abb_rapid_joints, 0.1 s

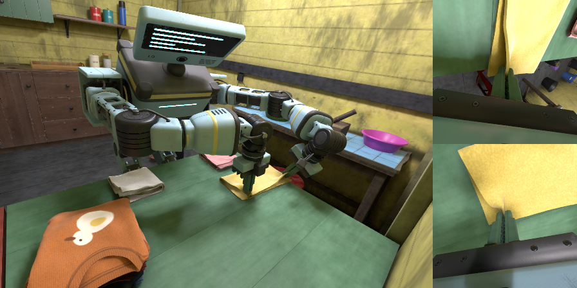R joints 124 6 -86 75 89 -89 -106, 560 38 810, 0 10 -100, 9 99 9, 3. L joints 130 24 -105 55 114 -109 -64, 577 245 808, -50 4 -87, -86 9 50, 3. Torso joints 270. Base. Camera 888 -439 1203, -66 63 -41, 65 75 12
T_ROB_R: MoveAbsJ [123.9,5.9,-85.7,74.7,89.4,-88.5,-106.1], vmax, fine, tool0;
T_ROB_R: g_MoveTo 3.5;
T_ROB_L: MoveAbsJ [130.2,24.5,-104.5,55.5,113.8,-109.1,-64.5], vmax, fine, tool0;
T_ROB_L: g_MoveTo 3.0;
Set_torso [270.0];
Set_base [0.0,0.0,0.0];

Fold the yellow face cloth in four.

T_ROB_R: MoveAbsJ [123.9,5.7,-85.7,74.3,89.5,-88.7,-106.2], vmax, fine, tool0;
T_ROB_R: g_MoveTo 0.0;
T_ROB_L: MoveAbsJ [130.2,24.4,-104.5,55.4,113.8,-109.2,-64.5], vmax, fine, tool0;
Set_base [-0.1,0.0,0.0];
